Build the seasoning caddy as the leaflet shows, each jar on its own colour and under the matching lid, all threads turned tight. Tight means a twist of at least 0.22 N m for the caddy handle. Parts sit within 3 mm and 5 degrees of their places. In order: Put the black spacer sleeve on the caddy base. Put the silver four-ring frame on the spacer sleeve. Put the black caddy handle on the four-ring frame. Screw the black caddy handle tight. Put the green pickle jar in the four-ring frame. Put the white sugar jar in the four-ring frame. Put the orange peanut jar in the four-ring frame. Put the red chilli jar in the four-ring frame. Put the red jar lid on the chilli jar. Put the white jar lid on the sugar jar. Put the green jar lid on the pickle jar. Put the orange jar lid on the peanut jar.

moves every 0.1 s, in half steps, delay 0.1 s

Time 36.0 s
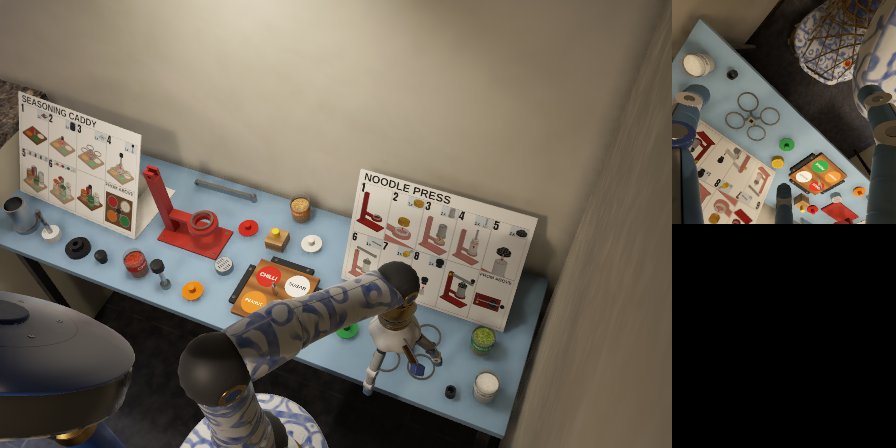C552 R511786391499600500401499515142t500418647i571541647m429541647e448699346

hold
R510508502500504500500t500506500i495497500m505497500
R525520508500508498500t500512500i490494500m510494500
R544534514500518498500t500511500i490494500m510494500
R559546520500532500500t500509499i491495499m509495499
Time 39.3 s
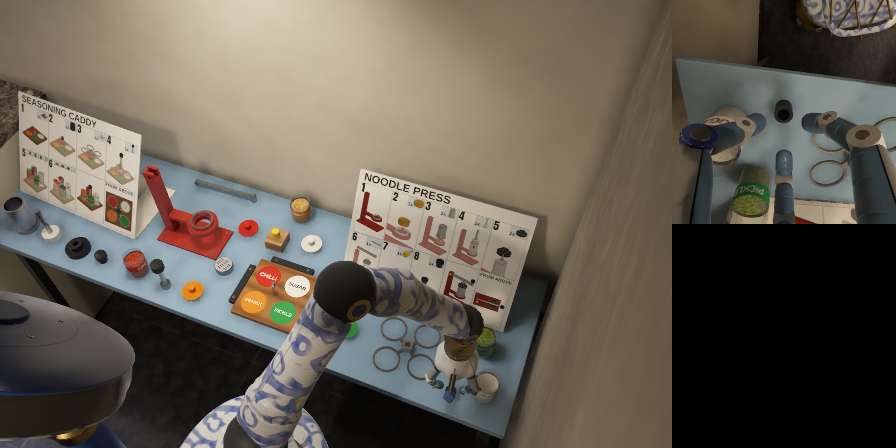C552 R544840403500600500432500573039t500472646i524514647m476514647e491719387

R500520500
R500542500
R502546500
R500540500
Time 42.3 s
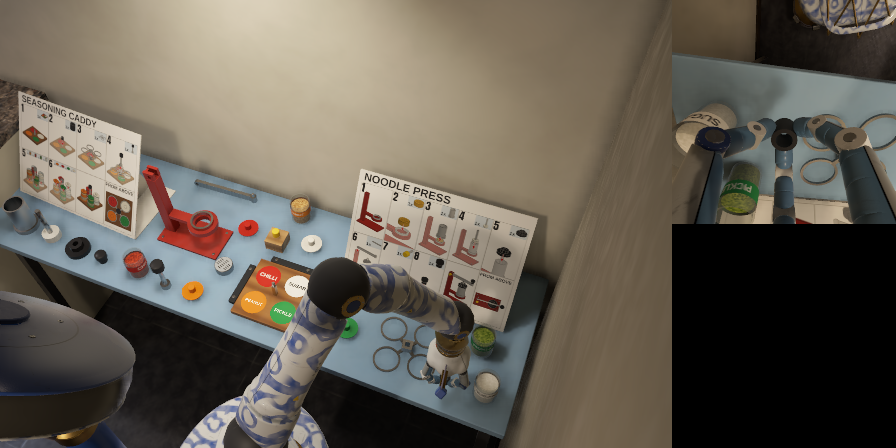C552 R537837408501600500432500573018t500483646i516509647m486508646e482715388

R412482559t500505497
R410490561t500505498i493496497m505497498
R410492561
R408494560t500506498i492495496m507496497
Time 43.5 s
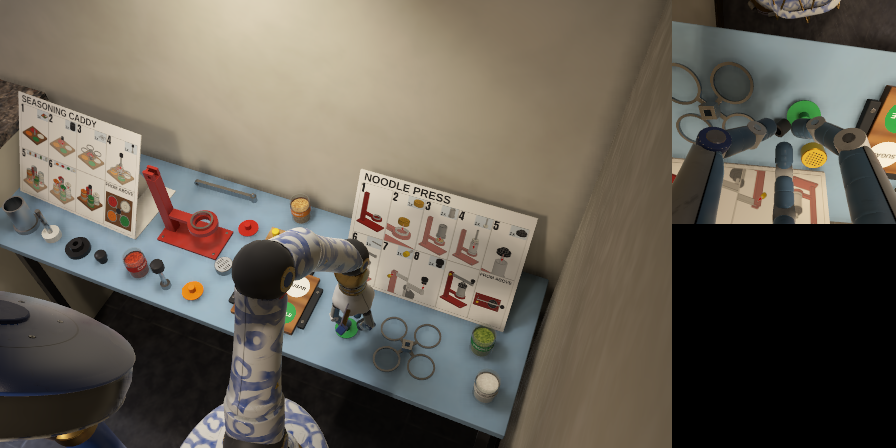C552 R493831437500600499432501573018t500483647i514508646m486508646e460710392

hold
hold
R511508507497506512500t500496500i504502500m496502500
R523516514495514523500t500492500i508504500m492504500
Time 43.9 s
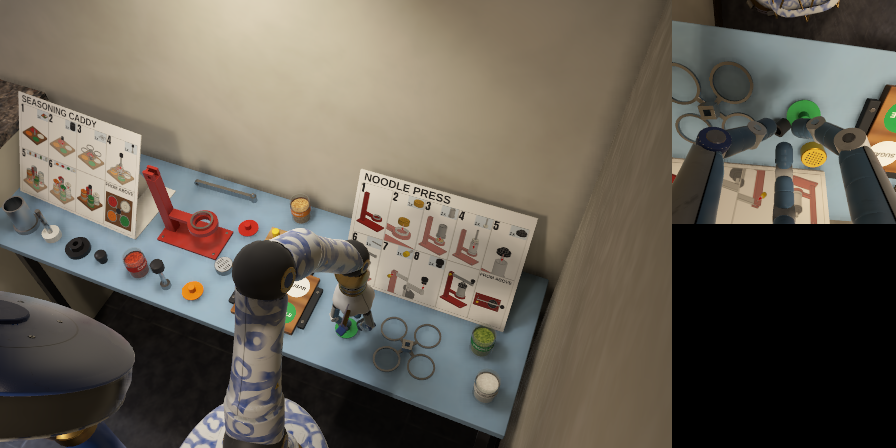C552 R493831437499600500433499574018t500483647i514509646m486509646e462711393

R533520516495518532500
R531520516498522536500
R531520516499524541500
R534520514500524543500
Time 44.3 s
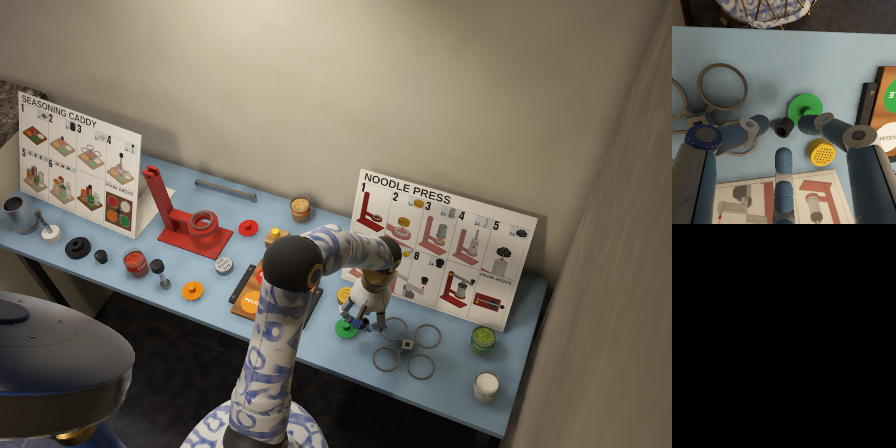C552 R499836441474597498446487583034t500475647i522512646m478512646e477720401

R534522514503524542500
R532522514503524540500
R526520512504520536500
R522516509504516528500
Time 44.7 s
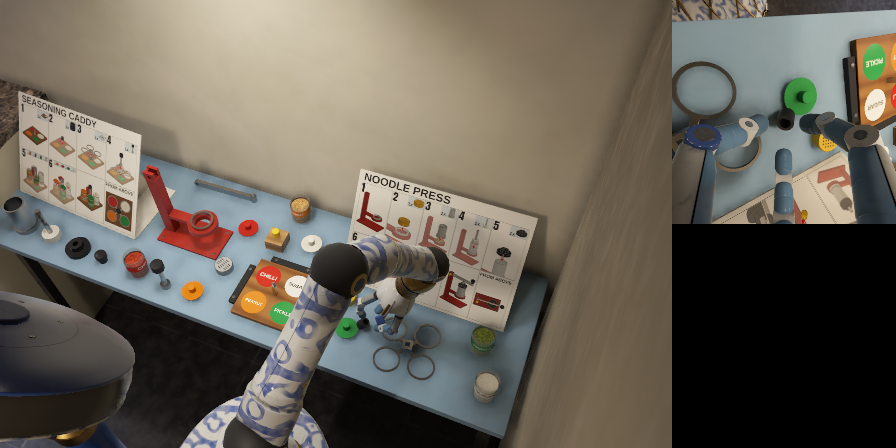C552 R505840444446584506468473591035t500475647i522513646m478512646e494734403

R513508505503510515500
hold
R498500500502500500500
hold
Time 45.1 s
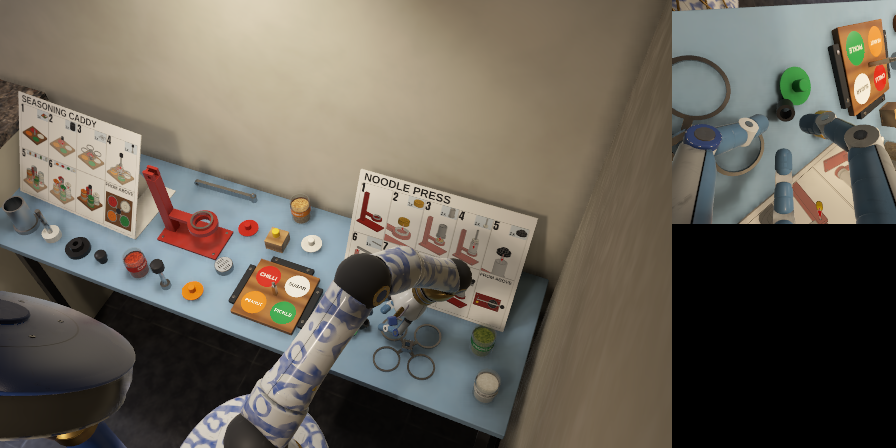C552 R507841445439578510476469592035t500475647i522513646m478512646e498737403

R500500500
R498502501
R485516505
R473530508498500500500
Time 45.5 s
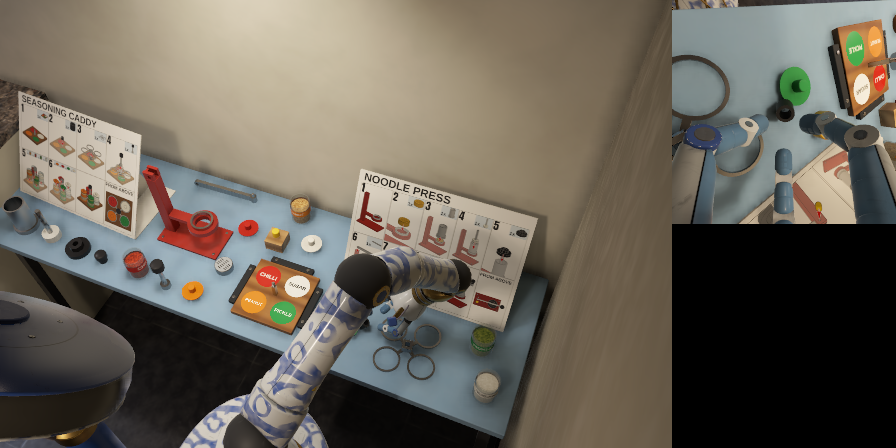C552 R506842446439578511476469592035t500475647i522513646m478512646e497738404

R471536510497500497500
R472534506497500495500
R477526503
R483520502499500498500
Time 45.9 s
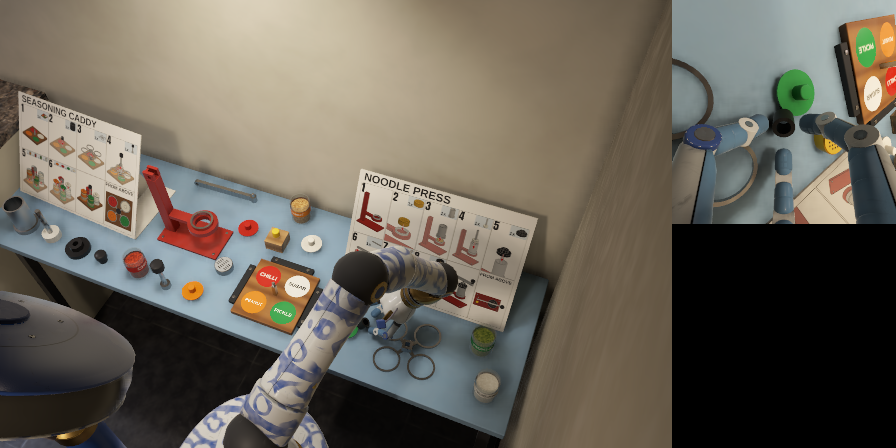C552 R500850447440580509475471592035t500475647i522513646m478512646e496740407

hold
R498502501
R500500500
hold
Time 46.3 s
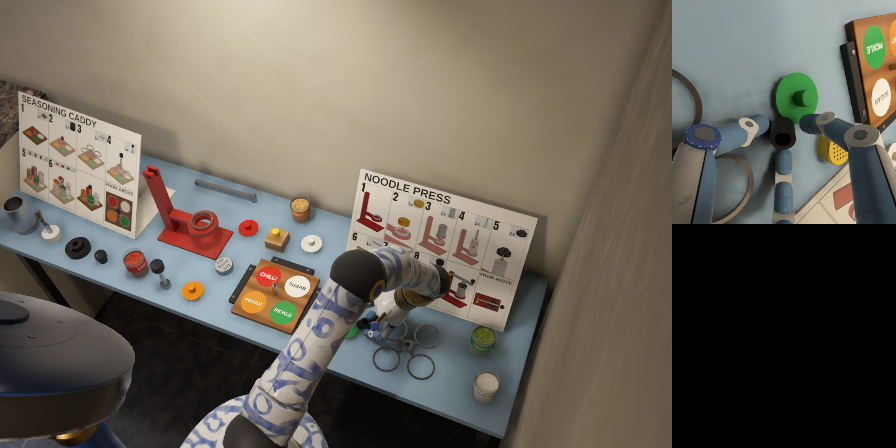C552 R498852447441580508475472593034t500475647i522512646m478512646e495740408

Rt500503500i498499500m502499500
Rt500505500i496498500m504498500
hold
Rt500505500i496498500m504498500
Ri496498500m504498500
Ri496498500m504498500
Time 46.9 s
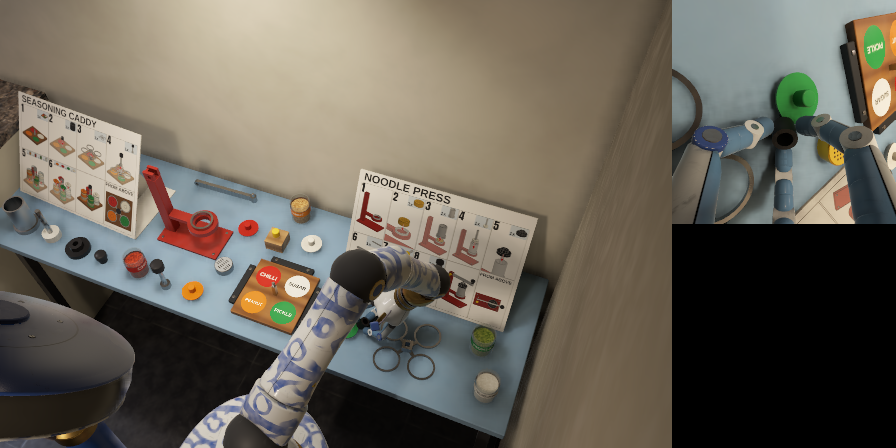C552 R498852447441580508475472593023t500481647i518510646m482510646e495740407

Rt500503499i496498499m504498499
Rt500506497i493496496m507496496
Rt500504498i496498498m503499498
Ri496497497m503498498
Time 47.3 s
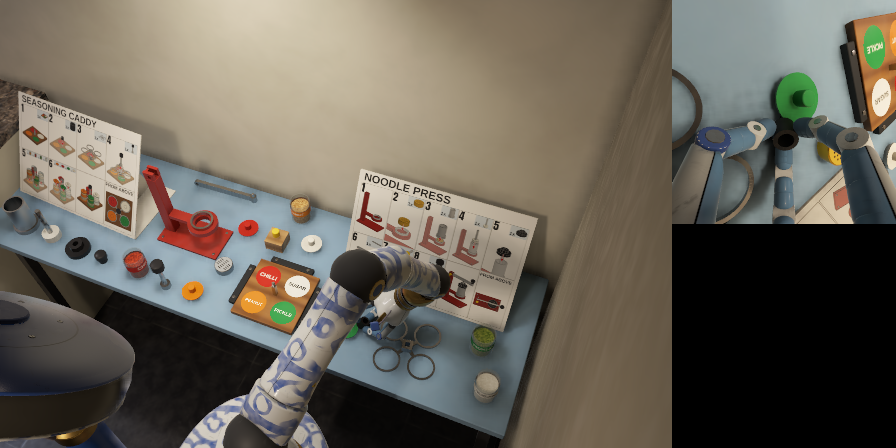C552 R498852447441580508475472593019t500483646i516510646m485508645e495740407

Rt500504498i495496497m504498498
Ri494496497m505497498
Rt500505498m505498498
hold
hold
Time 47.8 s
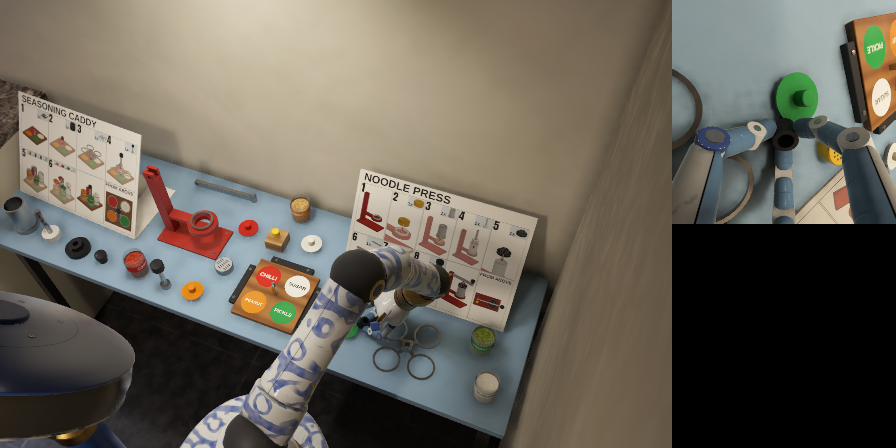C552 R498852447441580508475472593019t500483646i516510645m485508645e495740407

R500470500
R497440503501500496500e472458489
R479428510498498489500
R457432517496498483500t500505498i493495497m506497498
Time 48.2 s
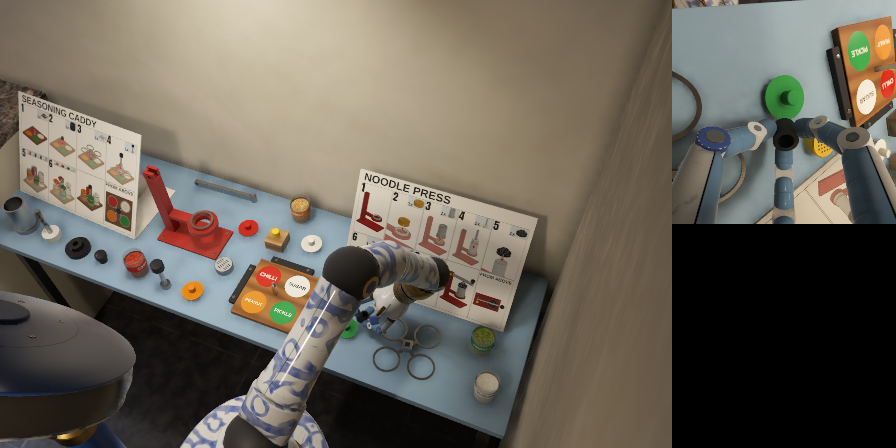C552 R497841448444582508474473593019t500483646i516510646m485508645e489732405

R437448524497500477500t500506498m507496497
R423466529496498474500t500507497i491494496m508496496
R416476534494498472500t500506498i493495497m506497497
R416482534497498470500t500506497i492494496m507497497
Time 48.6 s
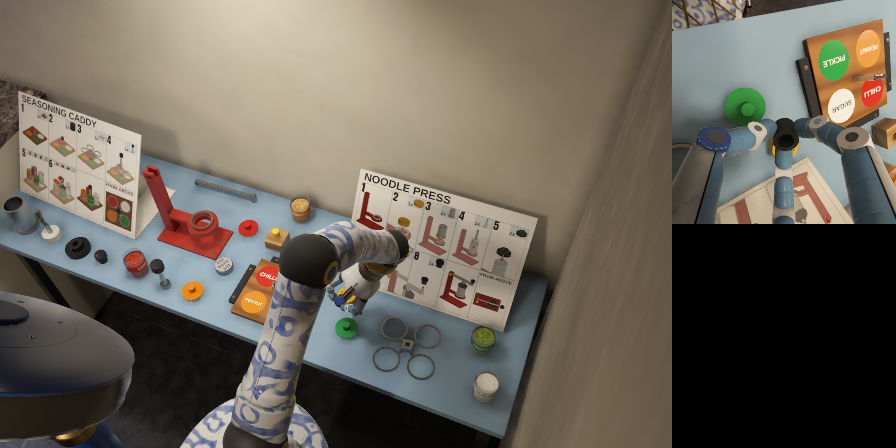C552 R481833455461592505468482593018t500484646i516509646m486508645e471720403

R414482533497498469500t500504498i494496497m504498498
R414482533495498468500
R412484533497500470500t500505498
R414484533498500473500t500505498
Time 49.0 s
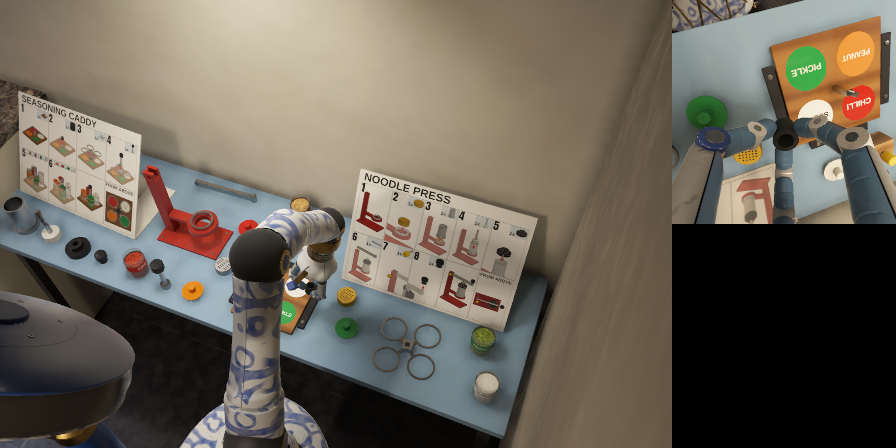C552 R463830462484599502464492593019t500483646i516509646m485508645e452715402

R414486533498498475500
R417492532497498479500
R434506526499500487500
R455520516
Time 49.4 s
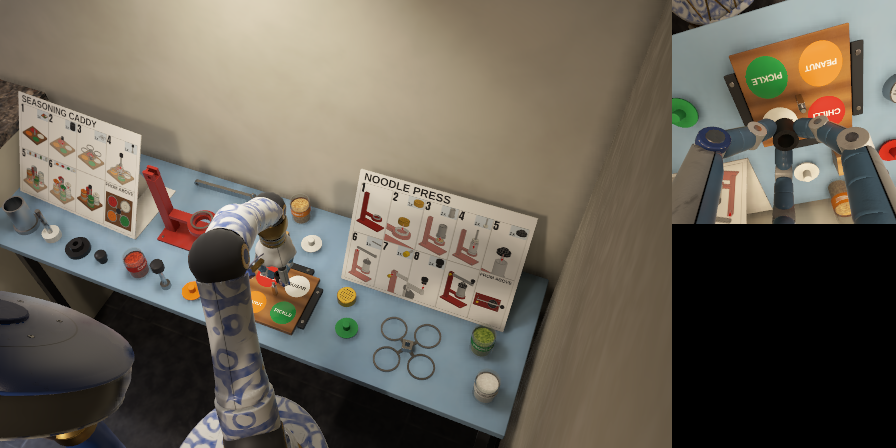C552 R446829468500600500463500593018t500483646i516509646m485508645e438717404

R478514507500500498500
R493504503
hold
hold
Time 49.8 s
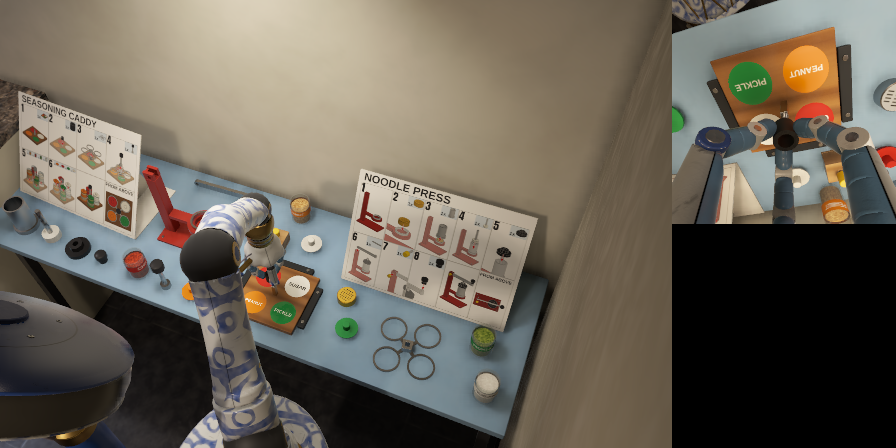C552 R443830470501600500463500593018t500483646i516509646m485508645e436719405

R500500498500500502500
R502504499501500504500
R504510501505500505500
R503510503505500505500e502502500
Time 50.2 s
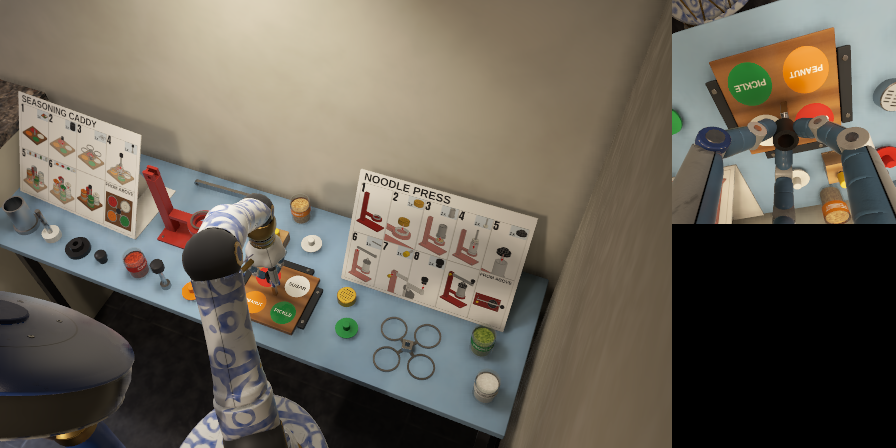C552 R444832470498600502463498593018t500483646i516509646m485508645e438719405

R501510502505500505500
R502510500505500505500
R504510499505500505500
R504510501
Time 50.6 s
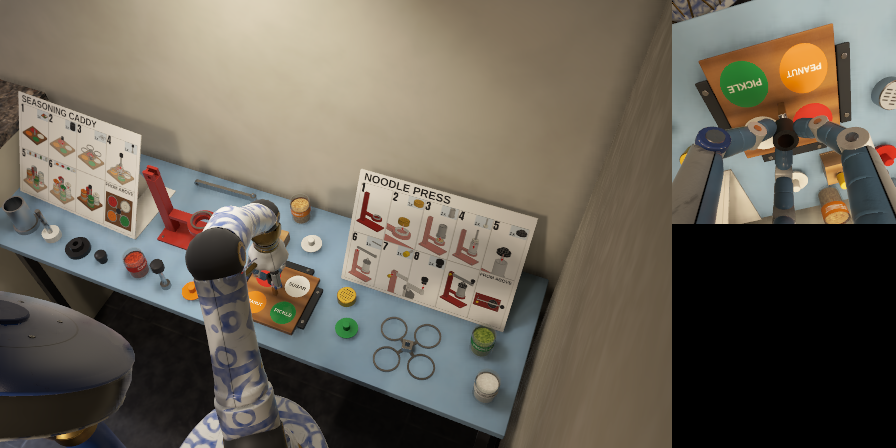C552 R444834470494600505463493593018t500483646i516509646m485508645e439719406

R500510500501500502500
R500510500
R502510500
R500510500
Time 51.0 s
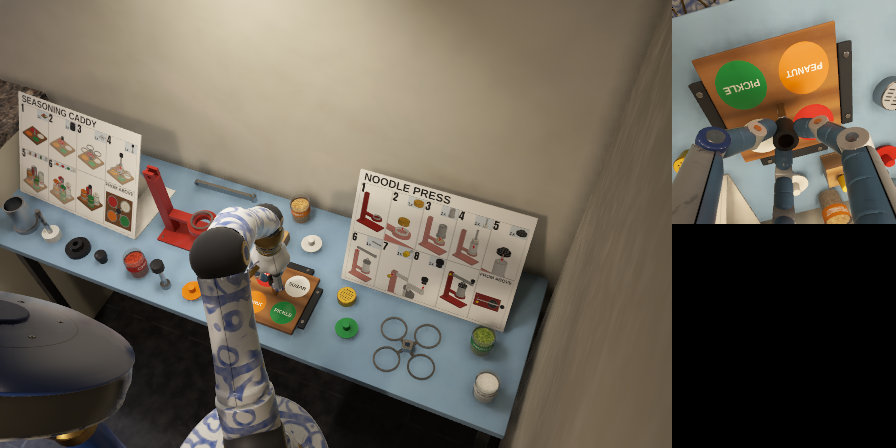C552 R444836470493600506463492593018t500483646i516509646m485508645e440720407

R500512500
R500512498
R500510500
R498510500
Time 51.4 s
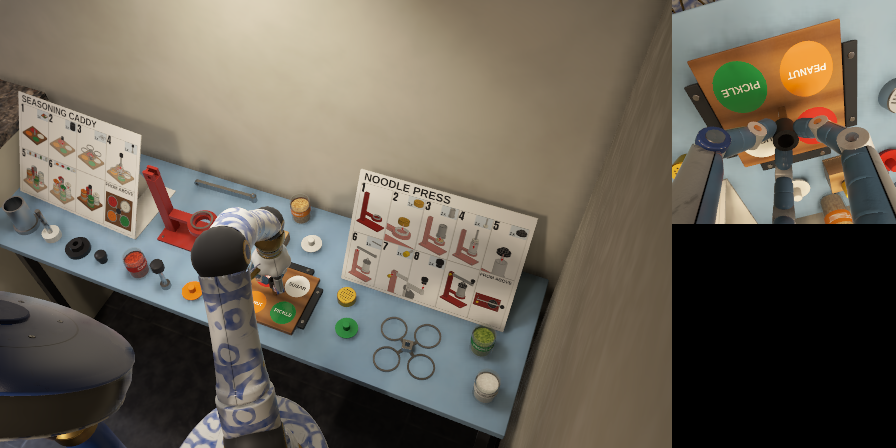C552 R444839470493600506463492593018t500483646i516509646m485508645e440721408

R498510500
R500510500
R500510500
R500512500i495495497m505499498
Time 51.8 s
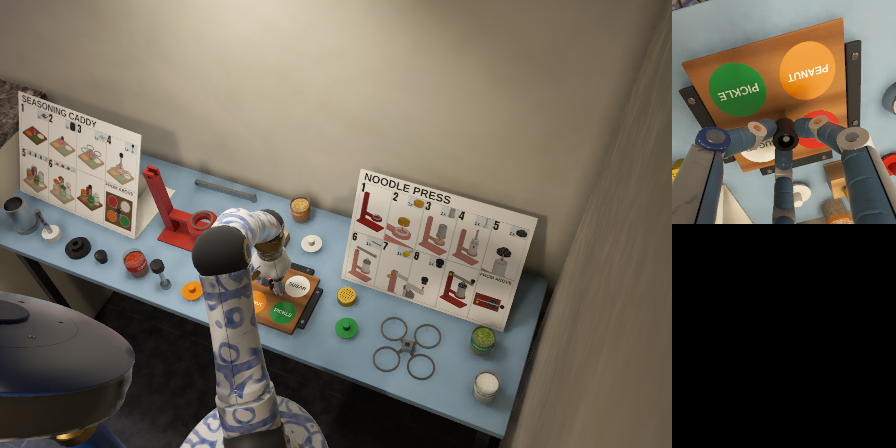C552 R444841470493600506463492593018t500483646i516509646m485508645e440722409

R502512500
R502510500
R500508498
R500510498
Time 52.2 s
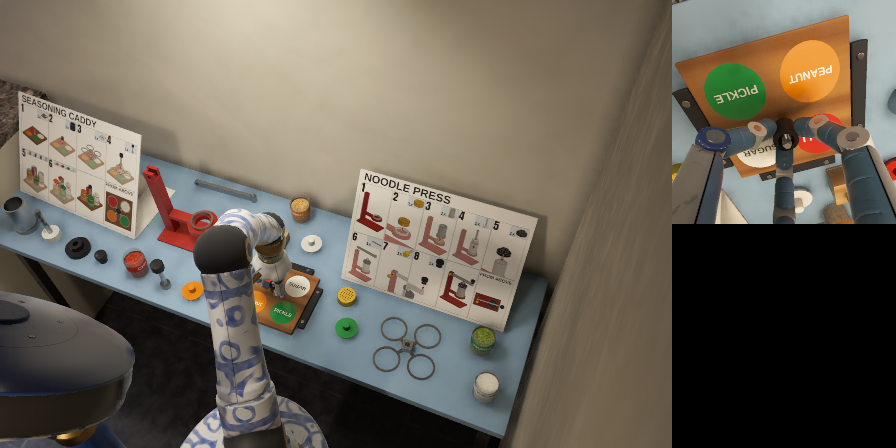C552 R444844470493600506463492593019t500483646i516509646m486509645e440723410

R500512500
R500512500
R500510500
R500510500i494496497m503498499
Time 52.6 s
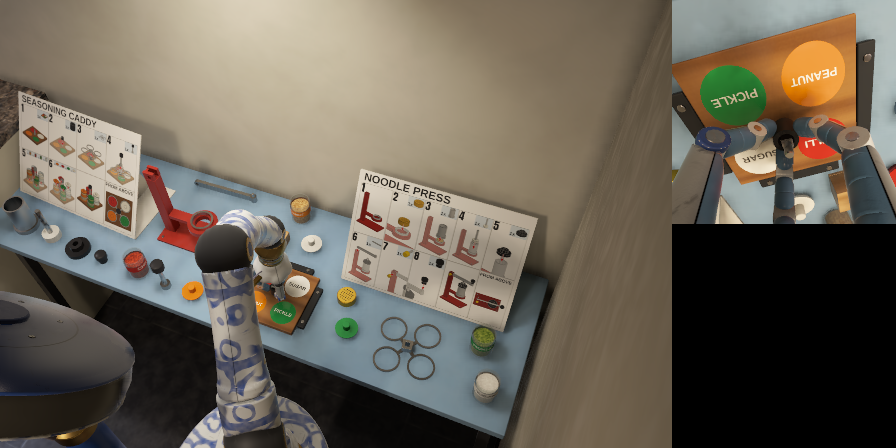C552 R444847470493600506463492593019t500483646i516509646m486509645e440724412

R500510500
R500510500
R500510500
R500510500
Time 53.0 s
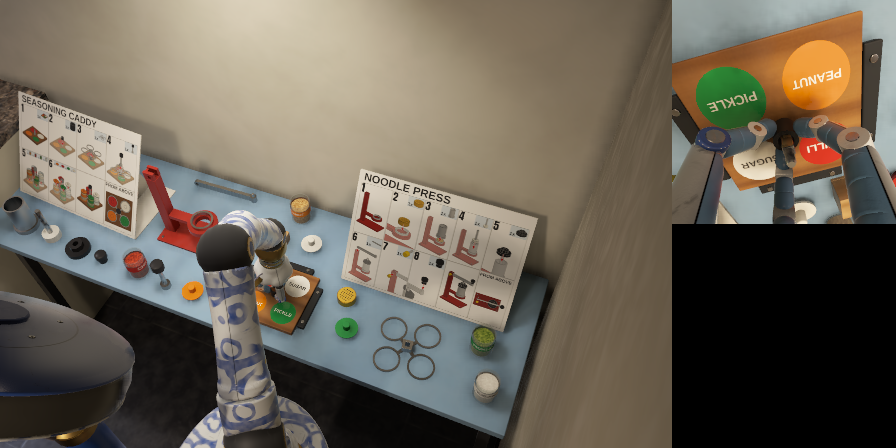C552 R444849470493600506463492593019t500483646i516509646m485509646e440726413

R500510500
R500510500i493496497m505498498
R500500500t500506497i492495496m506497497
Ri491494496m507496496
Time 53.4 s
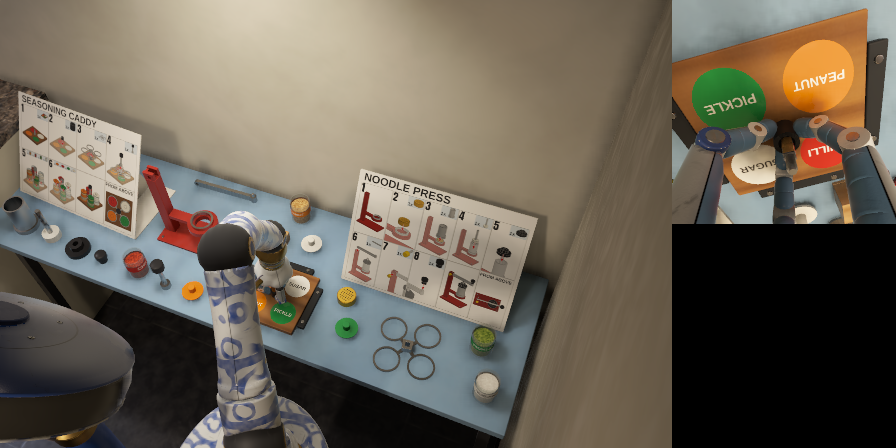C552 R444850470493600506463492593018t500484645i516509645m485509645e440726413

Rm507496497
hold
Rm507497497
hold
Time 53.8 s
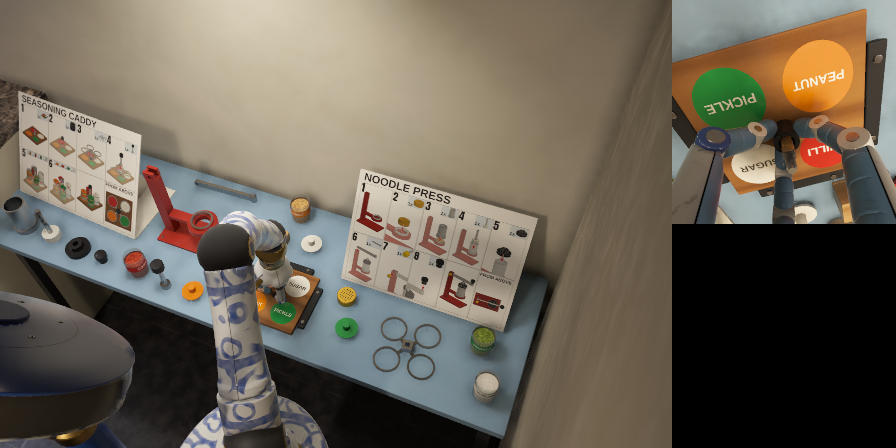C552 R444850470493600506463492593018t500484645i516509646m485508645e440726413

Rt500505498i492495496m506497497
Rt500502499i496498499m503499499
Rt500499500i501500500m499500500
Rt500499500
Rt500498500i502501500m498501500
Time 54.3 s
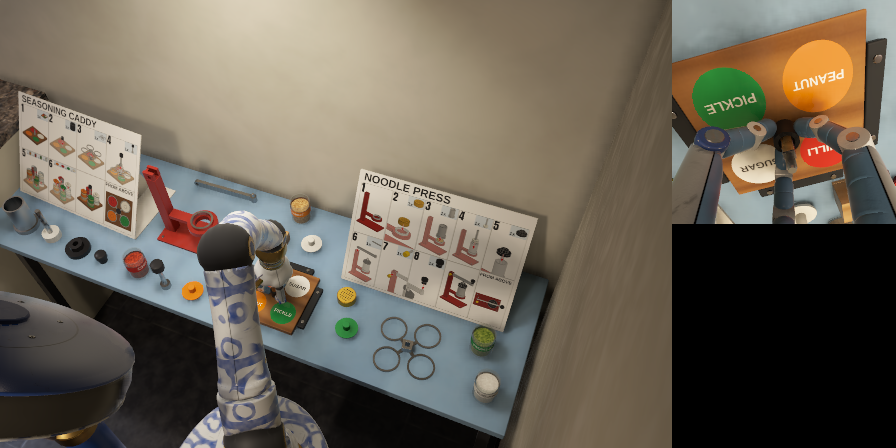C552 R444850470493600506463492593022t500482646i518510646m484509646e440726413

Rt500498500i502501500
Rt500496500i503502500m497502500
Rt500493500i505503500m494504500
Rt500493501m494504501
hold
Ri502501501
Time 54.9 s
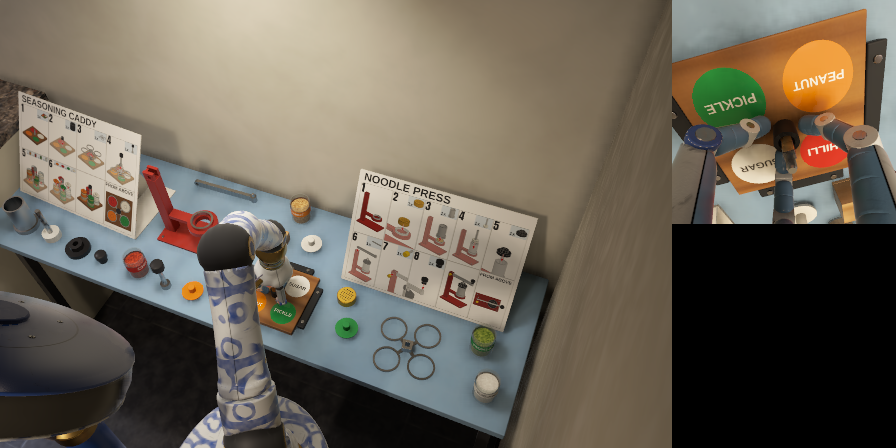C552 R444850470493600506463492593034t500475646i522513646m478512646e440726413

Rt500498500
hold
Rt500498501
Rt500498501
hold
R500500500
Rt500497501m499501500
R500484500t500494501i502501500m497502500
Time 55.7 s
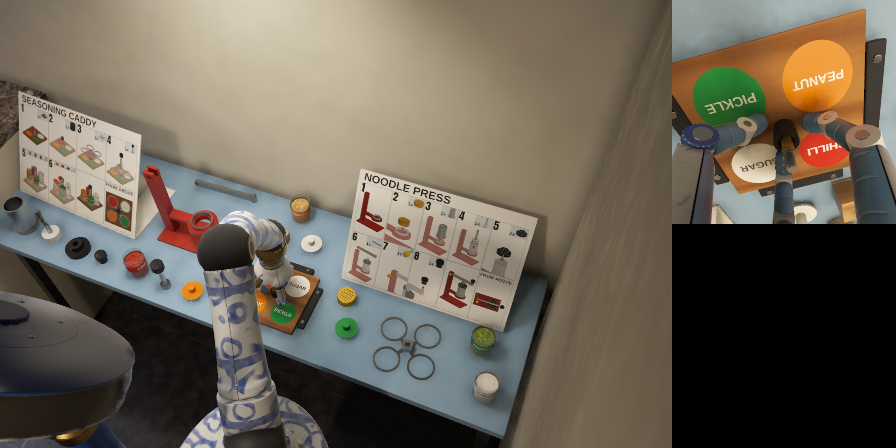C552 R444850470493600506463492593038t500473647i524514647m477513647e440726413

R500460500
R505432497t500498500
R510412492500502500500t500501499
R534422479500508500500
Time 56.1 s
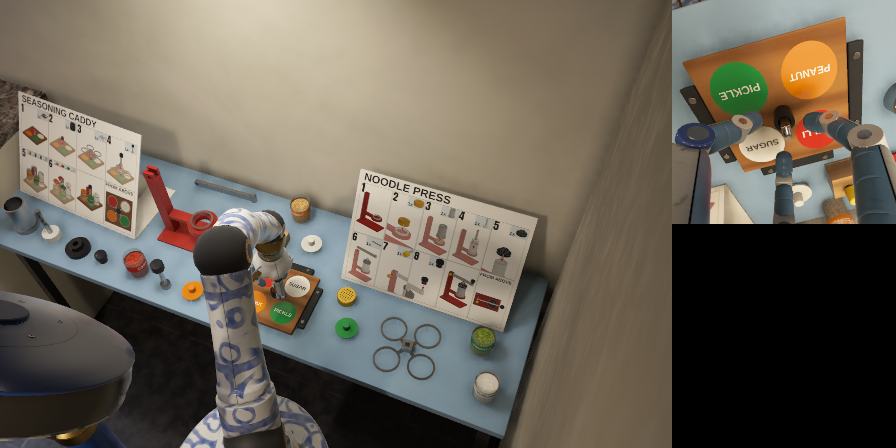C552 R445836469493600506464491593044t500469647i525515647m474515647e441719406

R560450463499514498500
R578480455497520497500
R588506451495522497500
R594516450495524497500
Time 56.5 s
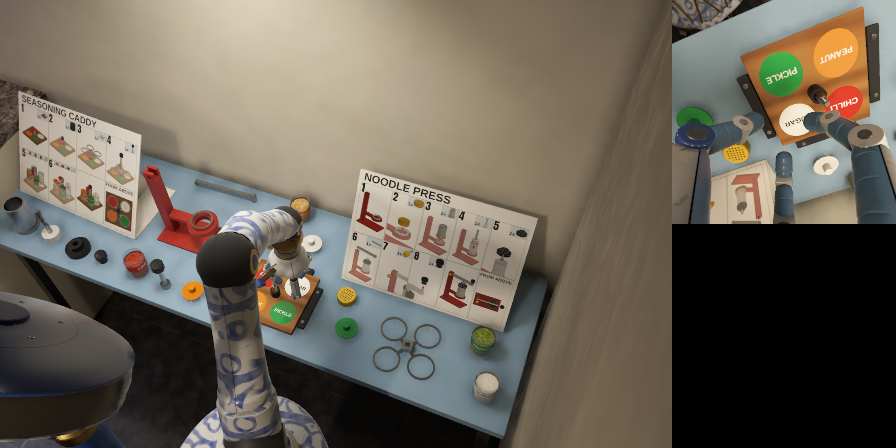C552 R461830460496600506477493597044t500470646i526515647m474515647e446713399

R595514453497526497500
R597508455497528497500
R596504457495526497500
R598504459495526497500e525506506
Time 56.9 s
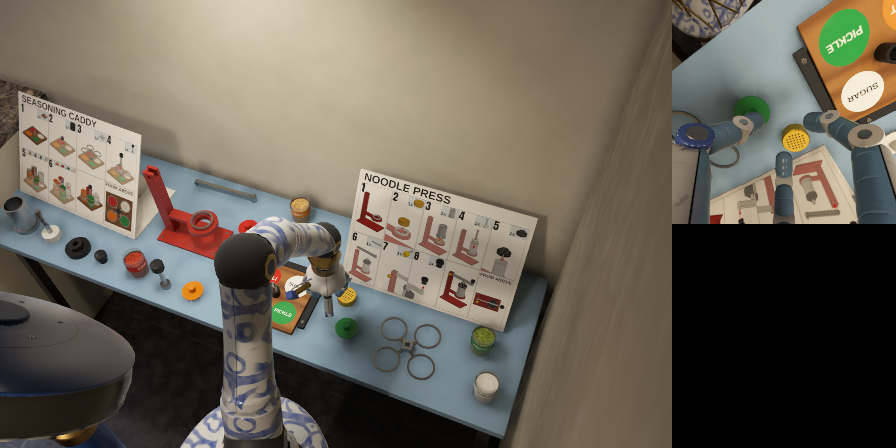C552 R483832450498600504497496600044t500470646i526515647m474515647e454713398

R598504459497526497500e529508509
R596504459496526499500e535510508
R598504457494524499500
R598506457497522497500
